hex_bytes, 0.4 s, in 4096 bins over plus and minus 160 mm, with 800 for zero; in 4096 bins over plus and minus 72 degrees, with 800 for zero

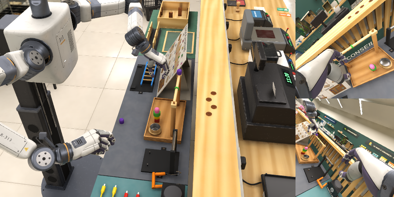R -159 775 686, 55 77 34, 65 -64 40, 30, tips 15 24 124, 24 69 125, 7 69 125, -10 41 66, -21 39 60. L 33 842 1193, 2 100 -3, -99 3 15, 35, tips 15 -22 124, 23 -72 125, 6 -72 125, -10 -40 66, -22 -40 59. Camera 1887, -1 64 77, 100 2 0

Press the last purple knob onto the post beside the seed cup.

801800800800800800AE6800800800800800800800800800800800800800800800A06BF8B647E87EA7FEA25800800800800800800800800800800800800800800800
